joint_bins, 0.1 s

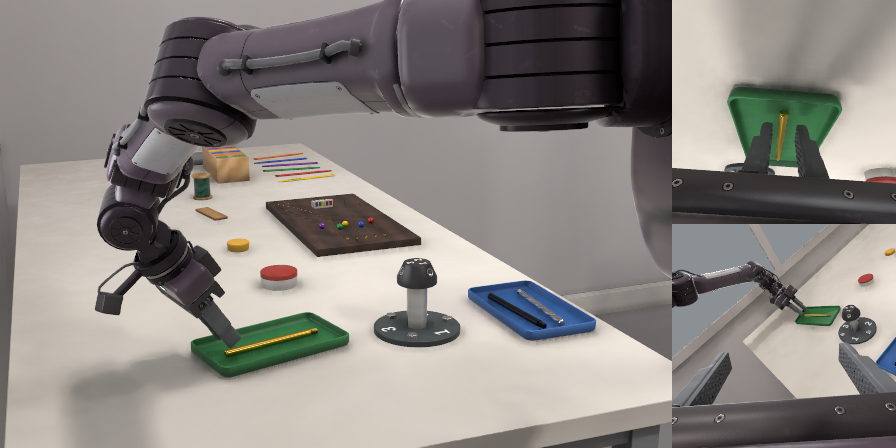R joints 6 71 -6 136 -36 17 -83, 410 -71 311, 29 92 -28, 82 -39 -42, 110. L joints 82 49 -116 41 -45 49 33, 604 435 39, 22 -49 -84, 91 41 0, 23. Torso joints 782. Camera -498 449 477, 95 -14 -26, -15 -99 -2

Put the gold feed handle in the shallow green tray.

128 128 128 128 128 128 128 255 139 134 125 135 119 127 124 52 128
